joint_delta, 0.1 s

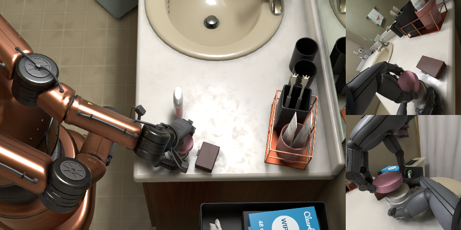R joints 32 96 34 100 2 -94 19, 556 -119 22, 85 22 -47, 26 -96 1, 58, tips 13 5 104, 20 75 105, 5 75 105, -8 36 47. L joints -53 110 -77 40 32 65 88, 570 -114 80, 1 1 -100, -58 -82 -1, 54, tips 14 -7 105, 17 -74 106, 3 -74 105, -11 -67 102. Torso joints 216. Camera 561 -659 1312, -1 45 -89, 100 -1 -2

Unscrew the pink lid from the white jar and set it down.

R500500500500500500500523t500483498i500516498m500517499r500499504 L511478522572497380378485t498486499i500507500m500507500r501500500
